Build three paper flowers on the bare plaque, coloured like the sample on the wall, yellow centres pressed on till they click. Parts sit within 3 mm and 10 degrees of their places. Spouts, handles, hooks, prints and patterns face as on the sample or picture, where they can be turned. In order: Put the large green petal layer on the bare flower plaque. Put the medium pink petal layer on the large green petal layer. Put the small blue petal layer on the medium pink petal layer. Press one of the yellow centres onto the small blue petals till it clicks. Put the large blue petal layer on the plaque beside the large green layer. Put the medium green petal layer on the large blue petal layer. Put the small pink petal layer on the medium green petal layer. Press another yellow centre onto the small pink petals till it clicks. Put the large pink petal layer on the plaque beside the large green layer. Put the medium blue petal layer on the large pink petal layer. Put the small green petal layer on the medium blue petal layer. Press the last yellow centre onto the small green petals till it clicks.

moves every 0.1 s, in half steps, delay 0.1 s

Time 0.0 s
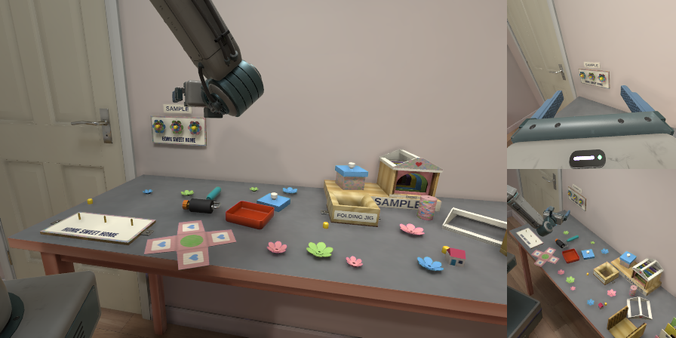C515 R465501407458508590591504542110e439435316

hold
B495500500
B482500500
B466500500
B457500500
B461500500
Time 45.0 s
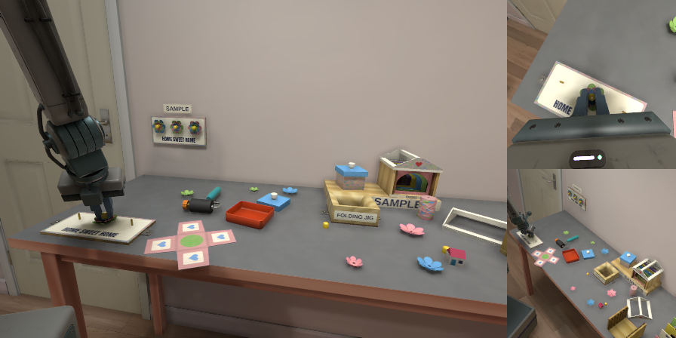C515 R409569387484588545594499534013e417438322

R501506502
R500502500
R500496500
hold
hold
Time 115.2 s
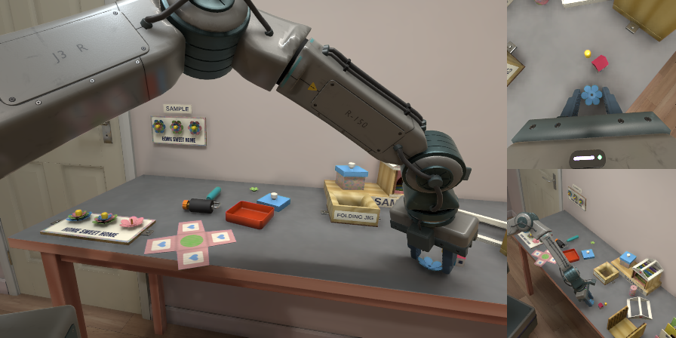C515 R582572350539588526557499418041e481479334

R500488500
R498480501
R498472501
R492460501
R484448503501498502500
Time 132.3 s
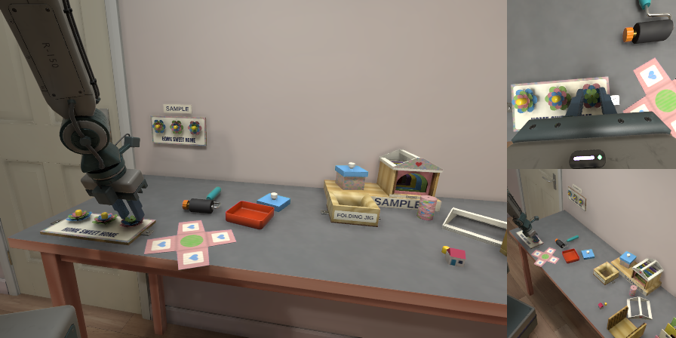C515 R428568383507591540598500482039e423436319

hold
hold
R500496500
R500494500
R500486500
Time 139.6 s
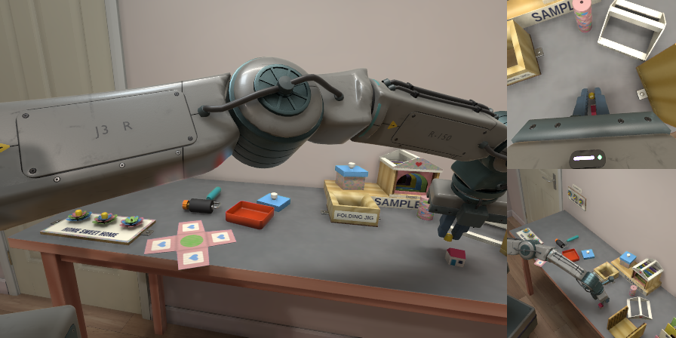C515 R597563363520588543591500459013e499501321

R430442510
R410452512496496502500
R394466512497496503500
R390480512497496503500
R388490512499494503500
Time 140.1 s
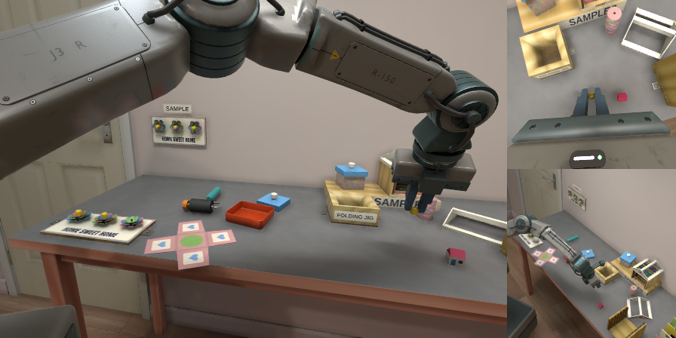C515 R574551366518589542592500461013e480474331

R386496513498494501500
R388500512500494500500
R388502512500492500500
R388502512501492502500
R389500514501490502500
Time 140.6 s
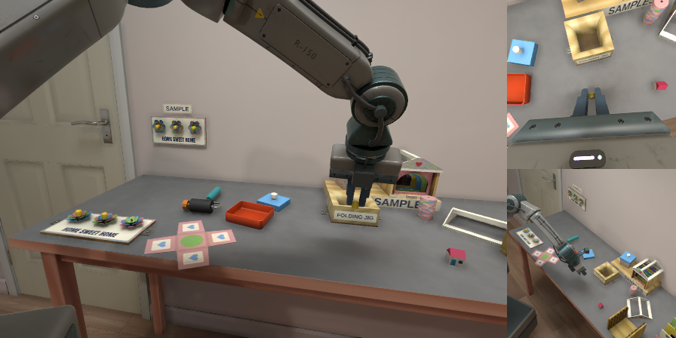C515 R545551370515589544594500467013e460456332

R389500514502490499500
R388500512502490499500
R388500512501488502500
R389500514499488503500
R389500514498486501500
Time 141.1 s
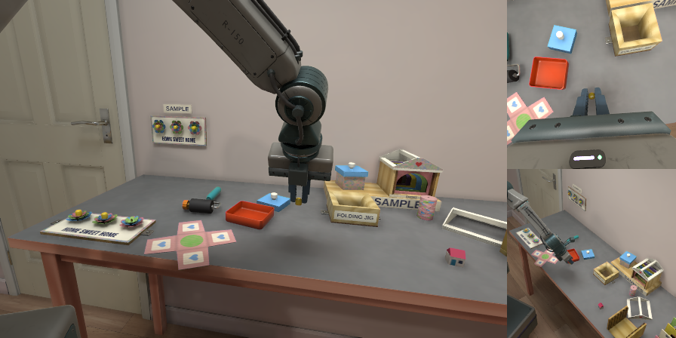C515 R517551373511588546597500476013e444444325

R386500513498486501500
R388500512498484501500
R389500514498484501500
R389500514498482501500
R386500513498482501500
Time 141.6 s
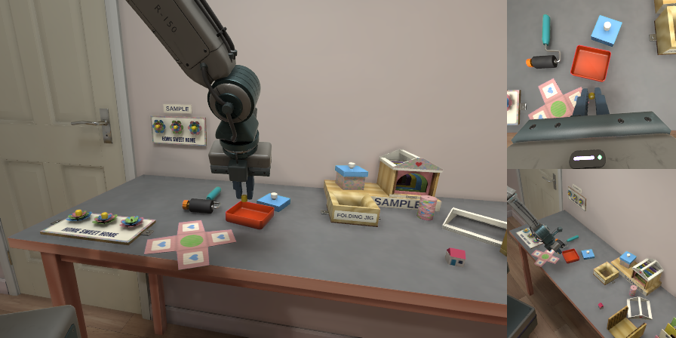C515 R488551376505589546599500490013e431437316

R388500512498480501500
R386500513500478500500
R388502512501478502500
R388502512501476502500
R389504514500476500500
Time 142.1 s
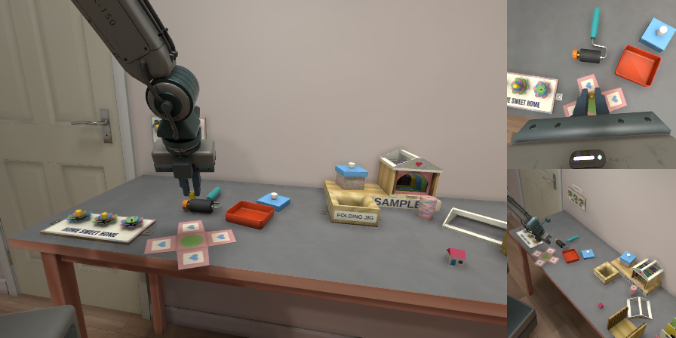C515 R459551380496589545600500509013e423433308

R387508515500474500500
R393514513503476501500
R402520511503476501500
R420528510503480501500
R438534509501486502500
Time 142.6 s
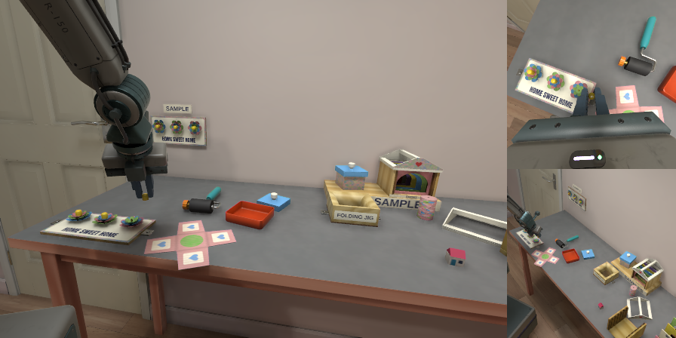C515 R433555383487588545596499529013e419432308

R461534506501490502500
R477532503
R490526502
R496520502
R500512500
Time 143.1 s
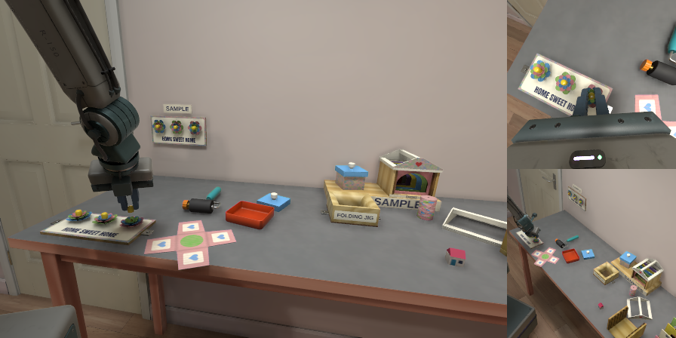C515 R427563384484588544594500533013e419435316

R499508498
R500504500
R500502500
hold
hold
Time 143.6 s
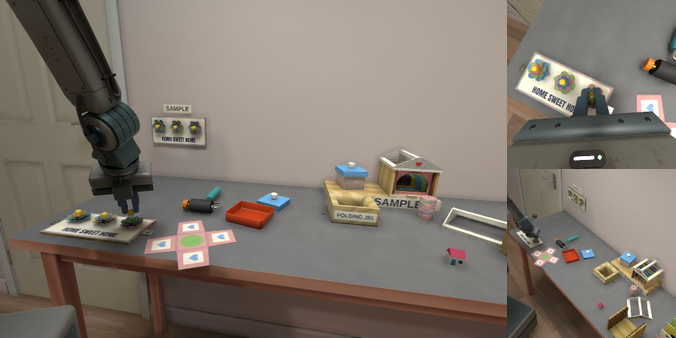C515 R427564383484588544594500533013e419435317

R500500500
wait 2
R500504500
R499508498
R499510498
R499508498
R500510500
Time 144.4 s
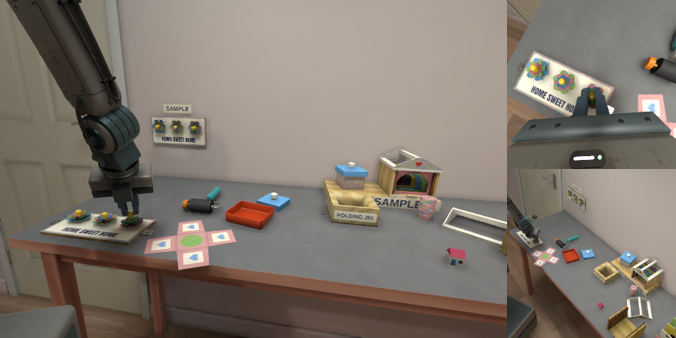C515 R427566383484588544594500533013e419436319

R502510499
hold
R500504500
hold
hold
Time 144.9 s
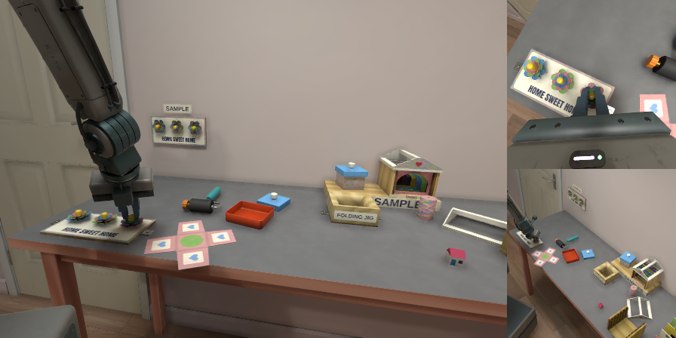C515 R427568383484588544594500533013e419437321

hold
R501506502
R499512503
R499516503
R498522505
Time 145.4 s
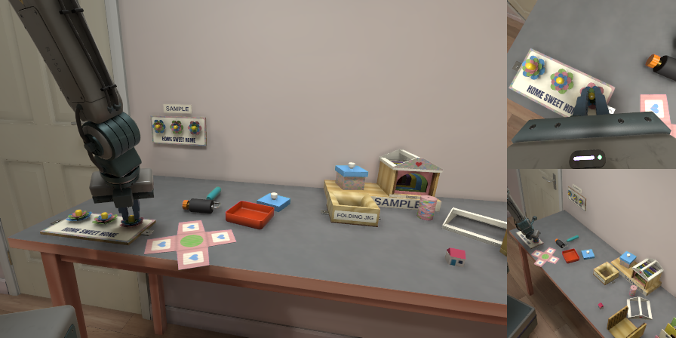C515 R427568383484588545594500533013e419437322

R498524505
R498526505
hold
hold
R498522505
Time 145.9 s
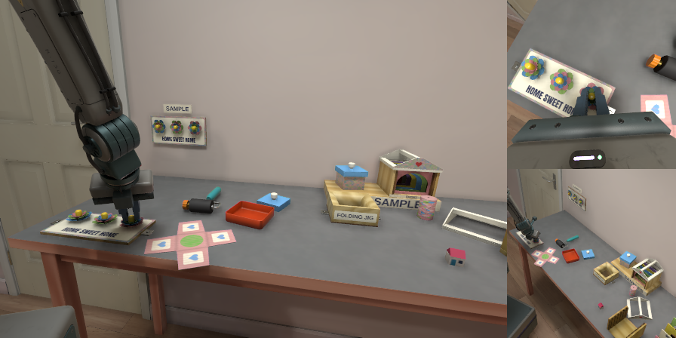C515 R427569383484588545594500533013e419438322

hold
R498520505
R499514503
R500506500
R500500500
R500496500
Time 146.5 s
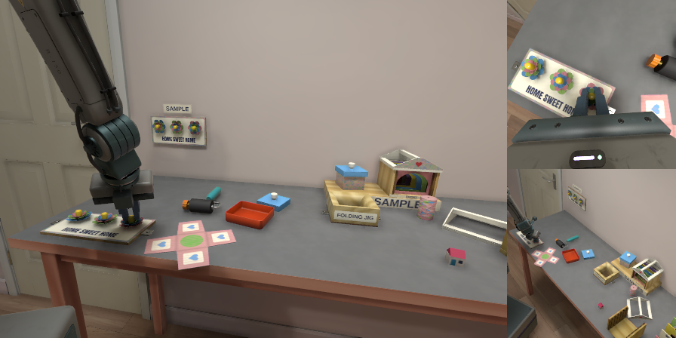C515 R427569383484588545594500534012e419438322

hold
hold
R500494500500500500512
hold
R500490500
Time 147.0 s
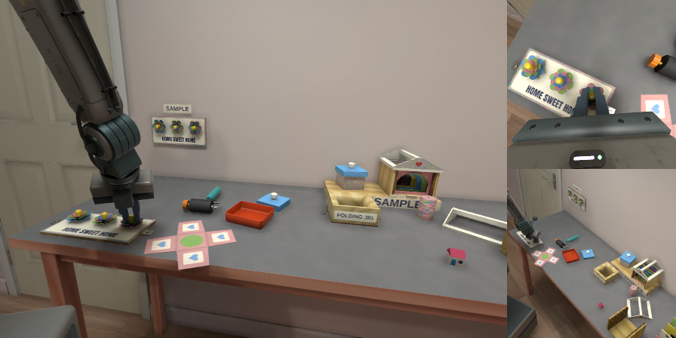C515 R427568383484588544594500533024e419437321

R499492498
R499488498
R499480498500500500540
R500464500500500500540
R501450502500498500516
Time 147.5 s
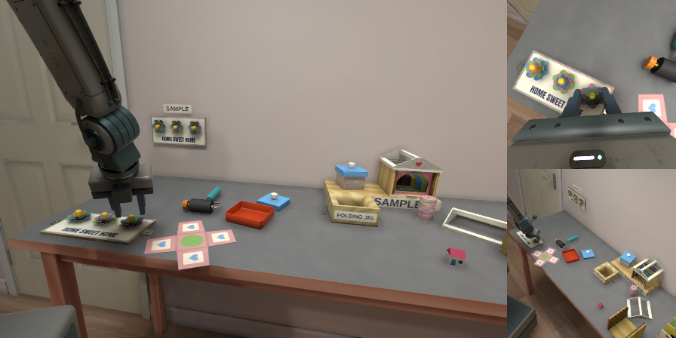C515 R427564383484588544594500533064e419435316

R500432506
R500420511
R503416518
R506420524
R506430530
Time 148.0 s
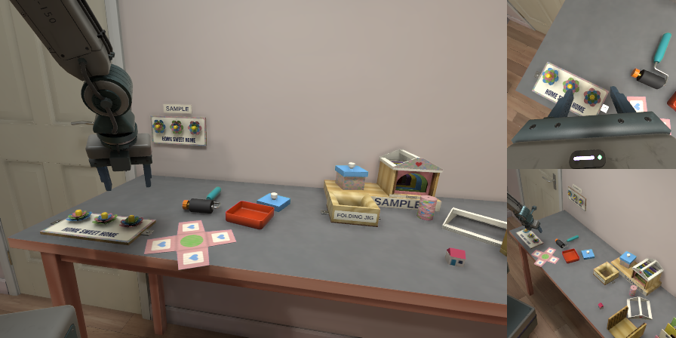C515 R427545386484588544594500534070e417430300

R506442530
R504460524
R503474516
R500486511
R500492506
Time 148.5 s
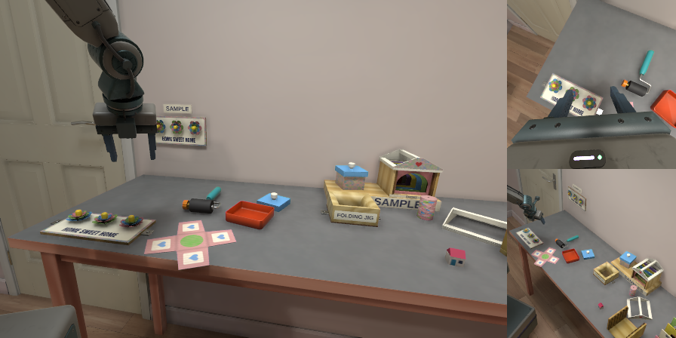C515 R428534392484588544594500534070e417430298

R499498503
hold
hold
hold
hold
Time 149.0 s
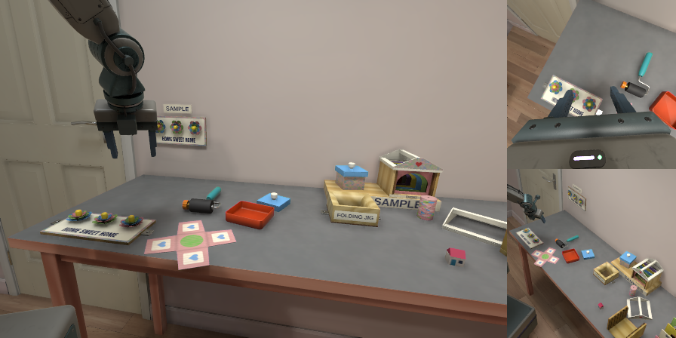C515 R428533393484588544594500534070e417430298

hold
hold
hold
hold
hold
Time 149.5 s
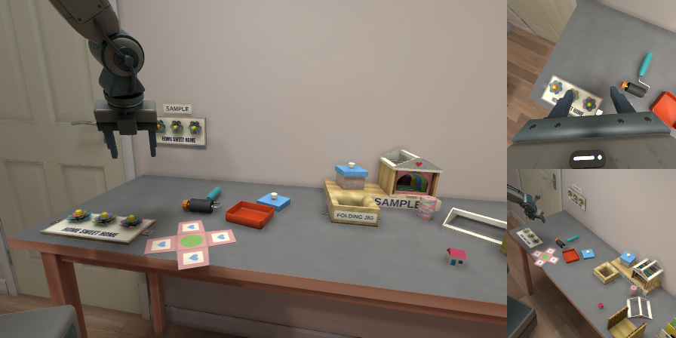C515 R428533393484588544594500534070e417430298

done
